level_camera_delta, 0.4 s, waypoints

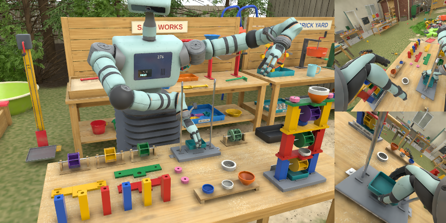R 129 541 1007, 23 97 8, 30 0 -95, 51, tips 14 7 104, 17 71 105, 3 71 105. L 373 212 1000, -49 87 10, 21 0 98, 81, tips 13 10 103, 18 -89 104, 3 -90 105. Base. Camera 594, 0 37 93, 100 -1 0

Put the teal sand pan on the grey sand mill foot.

R500502499500500500485t500518498i500488499m500493499 L500500500 B500500500
